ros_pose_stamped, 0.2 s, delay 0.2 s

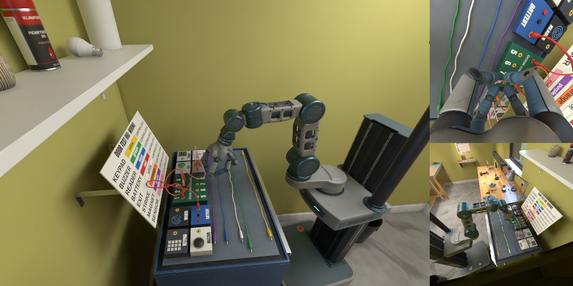R 638 -78 1091, 33 -4 -94, 83 -47 31, 20, tips 0 -19 157, 20 0 157, 0 20 157, -19 0 157. Base. Camera 771 561 1676, -19 -81 -55, -97 23 -1
pose: {position: {x: 0.6382, y: -0.0777, z: 1.0908}, orientation: {x: 0.847, y: 0.504, z: 0.131, w: 0.104}}
gripper: {position: 0.0198}
thumb: {thumb_x: 0.0000, thumb_y: -0.0192, thumb_z: 0.1573}
index: {index_x: 0.0196, index_y: 0.0000, index_z: 0.1575}
middle: {middle_x: 0.0000, middle_y: 0.0196, middle_z: 0.1571}
ring: {ring_x: -0.0189, ring_y: 0.0000, ring_z: 0.1569}
base: {forward: 0.0000, left: 0.0000, turn_left: 0.000}

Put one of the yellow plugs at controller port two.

pose: {position: {x: 0.5596, y: -0.1600, z: 1.0829}, orientation: {x: 0.723, y: 0.678, z: 0.073, w: 0.112}}
gripper: {position: 0.0201}
thumb: {thumb_x: 0.0000, thumb_y: -0.0194, thumb_z: 0.1574}
index: {index_x: 0.0198, index_y: 0.0000, index_z: 0.1574}
middle: {middle_x: 0.0000, middle_y: 0.0196, middle_z: 0.1570}
ring: {ring_x: -0.0192, ring_y: 0.0000, ring_z: 0.1571}
